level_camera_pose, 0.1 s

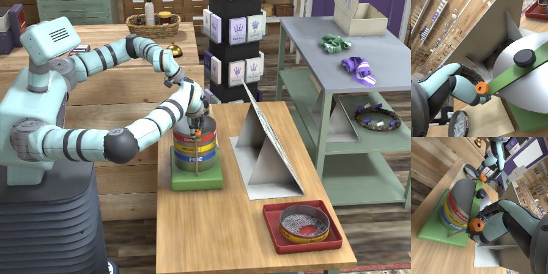R -41 844 1462, 0 100 -1, 30 1 96, 27, tips 12 20 104, 18 60 105, 3 59 105. L -54 843 1657, -1 100 0, -97 -1 -24, 26, tips 14 -21 104, 18 -59 105, 3 -60 105. Base. Camera 1847, 0 51 86, 100 1 0
R490711615500600499530501596027t500500500i500500500m500500500 L486711664499600500403499476026t500500500i500500500m500500500 B500500500

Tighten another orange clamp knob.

R490711616500600499570501572012t502514497i499491498m500496499 L487710665500600500403500523011t500485496i499511497m500506498
